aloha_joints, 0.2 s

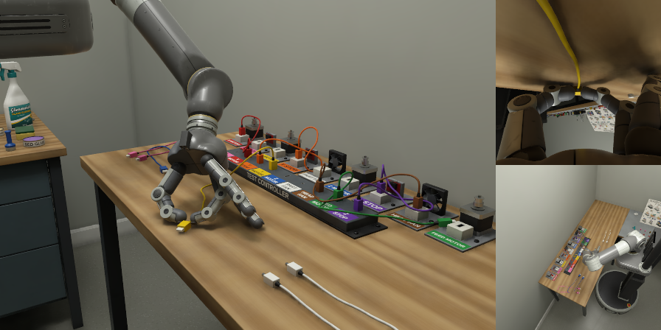R joints -56 85 -41 116 -114 -53 -132, 304 -52 10, -48 -46 -75, 57 -81 13, 9, tips 0 -18 158, 30 121 161, 0 14 161, -30 125 157. Torso joints 968. Base. Camera -84 -749 378, 57 76 -31, 80 -60 -1
[-0.972, 1.485, -0.717, 2.032, -1.995, -0.922, -2.297, 0.06, 0.000, -0.018, 0.158, 0.030, 0.121, 0.161, 0.000, 0.014, 0.161, -0.030, 0.125, 0.157, 0.968, 0.000, 0.000, 0.000]

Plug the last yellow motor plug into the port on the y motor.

[-0.973, 1.486, -0.716, 2.031, -1.995, -0.921, -2.296, 0.00, 0.000, -0.010, 0.152, 0.030, 0.116, 0.164, 0.000, 0.000, 0.151, -0.030, 0.117, 0.163, 0.968, 0.000, 0.000, 0.000]
